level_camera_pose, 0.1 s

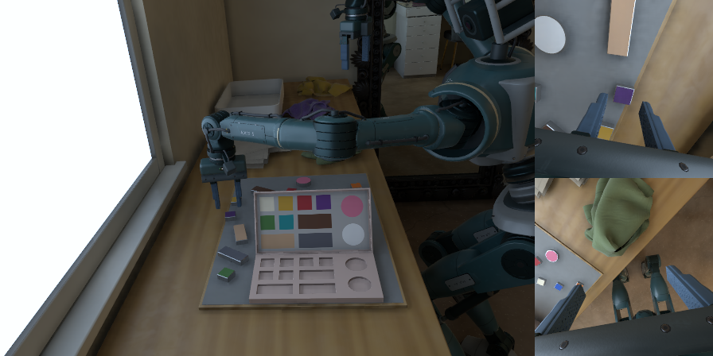R 244 293 1328, 0 100 0, 64 0 77, 110. L -145 547 969, 0 100 -1, -100 0 -7, 44. Base. Camera 605, -4 45 89, 100 8 0
R561573582500600500564500577110 L464637492500600499400500493044 B500500500

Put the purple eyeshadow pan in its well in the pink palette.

L464640492
